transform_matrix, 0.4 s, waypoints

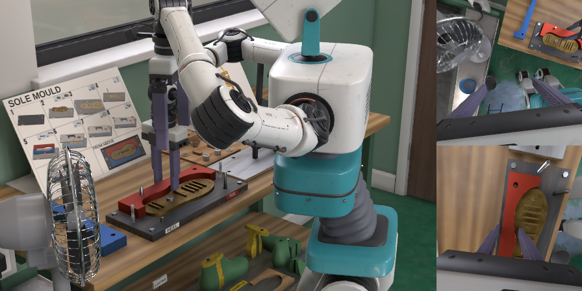R 461 -86 51, 0 0 -100, -91 41 0, 51. L 300 301 359, 0 0 -100, 0 -100 0, 128. Base. Camera -152 1599 887, 25 -89 -38, -97 -26 -1
right matrix: -0.414 -0.910 0.000 0.461 -0.910 0.414 -0.002 -0.086 0.002 0.000 -1.000 0.051; gripper: 0.051
left matrix: 1.000 0.001 0.000 0.300 0.001 -1.000 -0.001 0.301 0.000 0.001 -1.000 0.359; gripper: 0.128
base: 0.000 0.000 0.000

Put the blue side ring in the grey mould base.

right matrix: -0.414 -0.910 -0.001 0.399 -0.910 0.414 -0.003 -0.176 0.003 0.000 -1.000 0.163
left matrix: 1.000 0.001 0.000 0.301 0.001 -1.000 -0.001 0.300 0.000 0.001 -1.000 0.359
